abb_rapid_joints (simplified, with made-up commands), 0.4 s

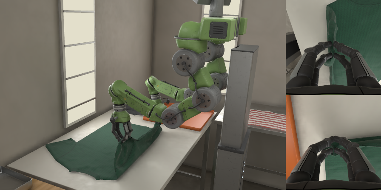R joints 16 -22 63 58 111 153 8, 375 -300 89, -29 0 -96, 0 100 0, 0, tips 18 -2 147, 18 7 149, -18 8 146, -18 -8 147. L joints -3 -32 72 71 110 160 -67, 397 178 153, -11 0 -99, 99 0 -11, 0, tips 18 5 147, 18 -11 147, -18 -9 147, -18 6 147. Torso joints 793. Base. Camera -254 1373 779, 40 -87 -28, -90 -42 3
T_ROB_R: MoveAbsJ [15.8,-22.2,62.9,58.1,110.7,153.3,8.3], v10, fine, tool0;
T_ROB_R: g_MoveTo 0.0;
T_ROB_R: Set_thumb [18.4,-2.0,147.1];
T_ROB_R: Set_index [18.4,6.6,148.6];
T_ROB_R: Set_middle [-18.4,8.2,146.4];
T_ROB_R: Set_ring [-18.4,-7.8,146.6];
T_ROB_L: MoveAbsJ [-3.3,-32.1,71.6,71.0,110.0,159.6,-66.9], v10, fine, tool0;
T_ROB_L: g_MoveTo 0.0;
T_ROB_L: Set_thumb [18.3,4.7,147.0];
T_ROB_L: Set_index [18.4,-11.1,147.2];
T_ROB_L: Set_middle [-18.4,-9.3,147.0];
T_ROB_L: Set_ring [-18.4,6.3,147.0];
Set_torso [792.7];
Set_base [0.0,0.0,0.0];

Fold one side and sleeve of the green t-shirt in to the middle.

T_ROB_R: MoveAbsJ [14.8,-13.7,57.5,53.7,107.7,156.2,6.6], v100, fine, tool0;
T_ROB_R: g_MoveTo 0.5;
T_ROB_R: Set_thumb [18.4,32.3,121.4];
T_ROB_R: Set_index [18.4,-42.4,106.8];
T_ROB_R: Set_middle [-18.4,-36.4,111.0];
T_ROB_R: Set_ring [-18.4,36.9,110.5];
T_ROB_L: MoveAbsJ [-2.8,-22.7,72.6,56.6,116.4,152.5,-61.2], v150, fine, tool0;
T_ROB_L: Set_thumb [18.3,-29.2,122.6];
T_ROB_L: Set_index [18.4,36.0,110.5];
T_ROB_L: Set_middle [-18.4,36.8,110.1];
T_ROB_L: Set_ring [-18.4,-38.8,109.1];
Set_torso [795.6];
Set_base [0.1,-0.2,0.0];
